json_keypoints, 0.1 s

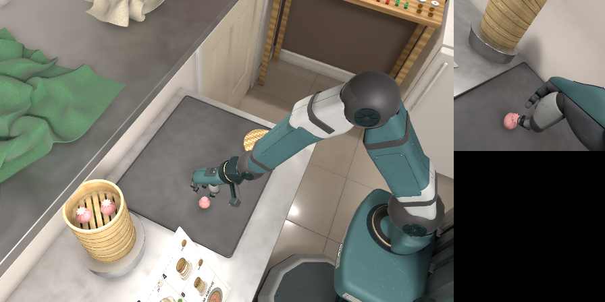R 560 97 80, 4 1 -100, 99 16 4, 11, tips 15 28 125, 15 65 126, 6 43 74. Base. Camera 300 545 1016, 24 -54 -81, -87 -49 7
{"arm": {"points": [554.8, 96.0, 200.2, 544.4, 94.2, 79.6, 574.8, 99.2, 80.9], "thumb": [15.2, 28.4, 124.6], "index": [15.1, 65.1, 125.9], "middle": [6.1, 43.3, 74.0]}, "base": [0.0, 0.0, 0.000]}

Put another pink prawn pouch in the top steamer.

{"arm": {"points": [554.2, 95.3, 198.6, 543.6, 93.5, 78.1, 573.9, 98.5, 79.3], "thumb": [15.2, 29.2, 124.5], "index": [15.8, 65.2, 125.9], "middle": [5.7, 43.5, 73.6]}, "base": [0.1, 0.0, 0.000]}
